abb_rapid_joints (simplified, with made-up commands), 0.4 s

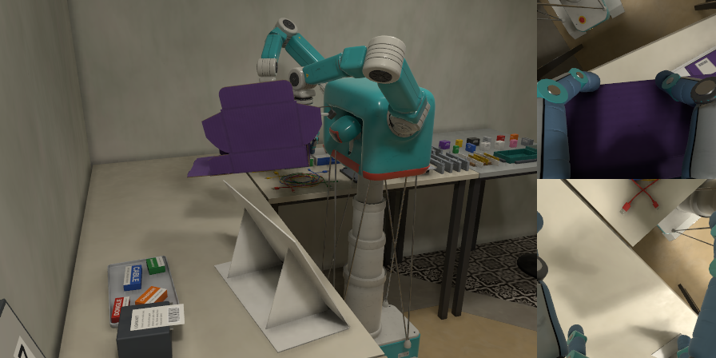R joints 138 70 -123 128 -56 64 152, 332 -229 1114, -2 0 -100, 1 100 0, 126, tips 0 -86 115, 86 0 115, 0 87 114, -77 0 122. L joints 124 64 -103 122 121 -73 0, 353 179 1126, 0 0 -100, -33 94 0, 71, tips 0 42 123, 39 0 123, 0 -42 124, -43 0 124. Torso joints 485. Base. Camera 888 1508 1538, -28 -90 -34, -95 31 -1
T_ROB_R: MoveAbsJ [137.8,70.2,-123.2,128.3,-55.8,64.5,152.4], v10, fine, tool0;
T_ROB_R: g_MoveTo 126.1;
T_ROB_R: Set_thumb [0.0,-85.8,114.6];
T_ROB_R: Set_index [85.8,0.0,115.4];
T_ROB_R: Set_middle [0.0,86.8,114.4];
T_ROB_R: Set_ring [-77.1,0.0,122.2];
T_ROB_L: MoveAbsJ [124.4,64.0,-102.7,121.6,121.3,-72.8,0.5], v10, fine, tool0;
T_ROB_L: g_MoveTo 70.6;
T_ROB_L: Set_thumb [0.0,42.1,122.9];
T_ROB_L: Set_index [39.5,0.0,123.2];
T_ROB_L: Set_middle [0.0,-41.9,123.7];
T_ROB_L: Set_ring [-43.3,0.0,123.7];
Set_torso [484.5];
Set_base [0.0,0.0,0.0];

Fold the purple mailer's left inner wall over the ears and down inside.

T_ROB_R: Set_index [85.5,0.0,115.5];
T_ROB_R: Set_middle [0.0,86.8,114.1];
T_ROB_R: Set_ring [-81.1,0.0,120.5];
T_ROB_L: MoveAbsJ [128.7,66.7,-104.5,124.1,124.2,-73.2,10.8], v60, fine, tool0;
T_ROB_L: g_MoveTo 34.8;
T_ROB_L: Set_thumb [0.0,23.6,118.9];
T_ROB_L: Set_index [15.5,3.0,116.0];
T_ROB_L: Set_middle [1.0,-14.5,115.3];
T_ROB_L: Set_ring [-15.1,3.0,116.1];
Set_base [-0.1,0.0,0.0];
